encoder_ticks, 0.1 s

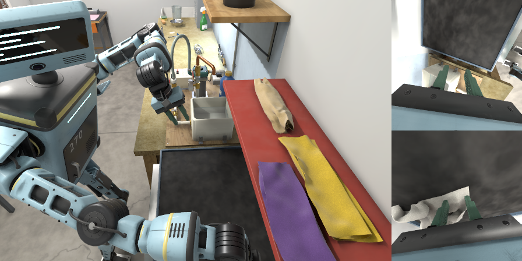R joints 91 22 -47 28 -127 71 -7, 732 -378 18, 39 4 -92, -9 100 0, 38. L joints 131 20 -96 105 89 -88 2, 477 51 211, 42 6 -91, -90 -14 -42, 38. Torso joints 484. Base. Camera 590 -599 746, -6 74 -67, 100 9 0
3083,2298,1514,2362,606,2856,1972,38,3541,2279,954,3241,3062,1051,2076,38,484,0,0,2048

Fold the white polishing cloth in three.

3082,2297,1514,2359,606,2852,1971,38,3541,2280,954,3241,3062,1051,2076,38,484,0,0,2048
